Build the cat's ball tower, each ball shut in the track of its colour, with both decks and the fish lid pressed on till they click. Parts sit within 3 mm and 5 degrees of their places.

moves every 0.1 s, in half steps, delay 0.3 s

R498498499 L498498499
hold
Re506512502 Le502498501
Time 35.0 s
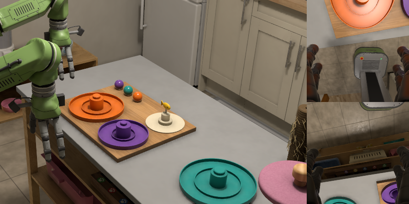C529 R441692540500600500454500589126t518426647i518574647m482574647r482426647e370650517 L430692658500600500546500411126t518574647i518426647m482426647r482574647e362645624

R498500499
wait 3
B501500501
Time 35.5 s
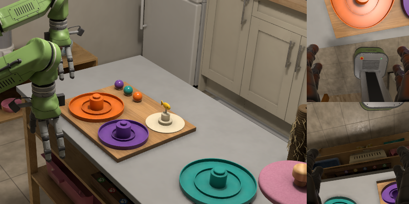C529 R441692540500600500454500589126t518426647i518574647m482574647r482426647e371651517 L430692658500600500546500411126t518574647i518426647m482426647r482574647e362645624

B506500506
B515499514
B525499523
B534499530
B542500537
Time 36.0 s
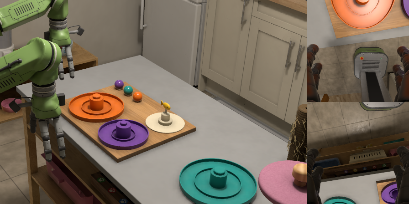C529 R442692541500600500453500588126t518426647i518574647m482574647r482426647e372651518 L430692658500600500547500412126t518574647i518426647m482426647r482574647e363645624

B548500543
B552500547
B554500549
B554500549
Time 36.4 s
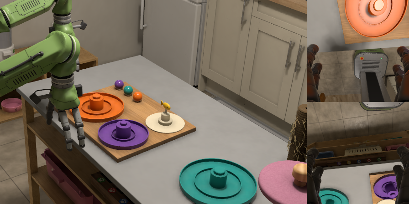C529 R454692556500600500446500584126t518426647i518574647m482574647r482426647e386651528 L432692672500600500554500416126t518574647i518426647m482426647r482574647e368645633

B553500548
B549500545
B544499540
B537499533
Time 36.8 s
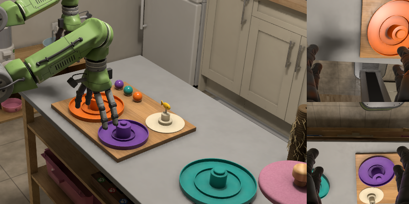C529 R472692585500600500435500576126t518426647i518574647m482574647r482426647e408651547 L434692697500600500565500424126t518574647i518426647m482426647r482574647e376645649

B529499526
B520500518
Re504508504 Le503496503 B510500509
hold
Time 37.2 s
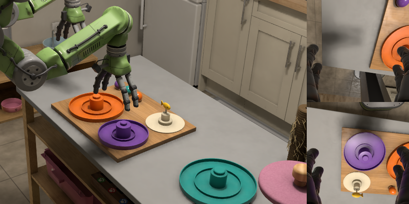C529 R484692611500600500426500568126t518426647i518574647m482574647r482426647e424651565 L433693718500600500574500432126t518574647i518426647m482426647r482574647e380645663

hold
hold
hold
hold
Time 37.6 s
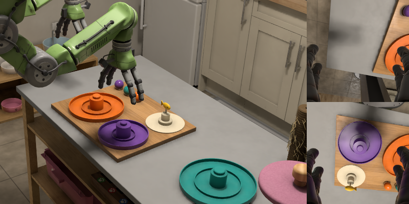C529 R486692619500600500424500565126t518426647i518574647m482574647r482426647e429652571 L432692724500600500576500435126t518574647i518426647m482426647r482574647e381644666

hold
hold
hold
hold
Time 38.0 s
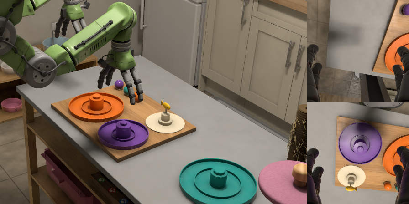C529 R486692618500600500424500565126t518426647i518574647m482574647r482426647e429652571 L431692723500600500576500435126t518574647i518426647m482426647r482574647e381644667

hold
R499500499 L499500499
R500510500e503512503 L500510500e501510501
R500526500e501526501 L500526500e501526501
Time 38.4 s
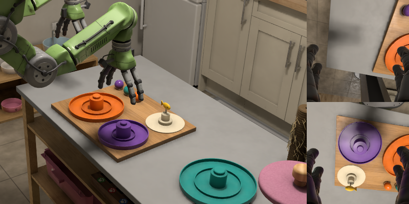C529 R486692618500600500424500565126t518426647i518574647m482574647r482426647e429652571 L432692724500600500576500435126t518574647i518426647m482426647r482574647e381644667

R499542499e500540500 L499542499e501540501
R499552499e500548500 L499550499e500546500
R499554499e500552500 L499552499e500550500
R499548499e501550501 L499548499e501548501
